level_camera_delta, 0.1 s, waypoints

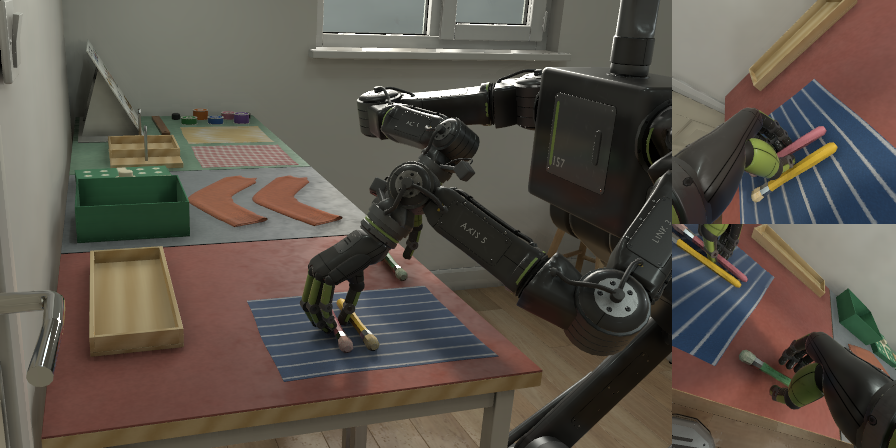R 119 448 1221, 1 100 1, -98 1 -20, 35, tips 15 22 125, 21 72 125, 4 72 125, -12 72 122, -27 75 109. L 14 460 970, 0 100 0, 97 0 25, 13, tips 15 -33 124, 21 -61 126, 4 -61 125, -13 -61 121, -27 -59 109. Base. Camera 476, 1 31 95, 100 -4 0

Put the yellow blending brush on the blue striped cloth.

R500511500500500500501t500500500i500500500r500499500l500500500 L500466498500500500509t500504500i500496499m500497500r500496500l500492500 B500499500
